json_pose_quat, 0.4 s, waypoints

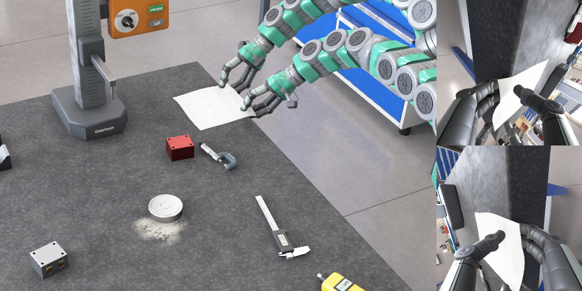R 701 -558 11, 63 32 -71, -63 -32 -71, 16, tips 0 -15 146, 12 18 146, -12 17 146. L 641 -442 10, 74 6 -67, 59 42 69, 14, tips 0 16 145, 12 -15 147, -12 -15 147. Camera 776 1209 1115, -3 -80 -60, -100 1 4
{"right": {"position": [0.701, -0.558, 0.011], "rotation": [0.324, -0.787, 0.484, -0.202], "gripper": 0.016, "thumb": [0.000, -0.015, 0.146], "index": [0.012, 0.018, 0.146], "middle": [-0.012, 0.017, 0.146]}, "left": {"position": [0.641, -0.442, 0.010], "rotation": [0.329, 0.480, 0.776, 0.242], "gripper": 0.014, "thumb": [0.000, 0.016, 0.145], "index": [0.012, -0.015, 0.147], "middle": [-0.012, -0.015, 0.147]}}

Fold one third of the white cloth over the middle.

{"right": {"position": [0.697, -0.560, 0.015], "gripper": 0.003, "thumb": [0.000, -0.007, 0.146], "index": [0.012, 0.012, 0.146], "middle": [-0.012, 0.011, 0.146]}, "left": {"position": [0.637, -0.444, 0.014], "rotation": [0.327, 0.481, 0.778, 0.239], "gripper": 0.000, "thumb": [0.000, 0.008, 0.145], "index": [0.012, -0.007, 0.147], "middle": [-0.012, -0.007, 0.147]}}
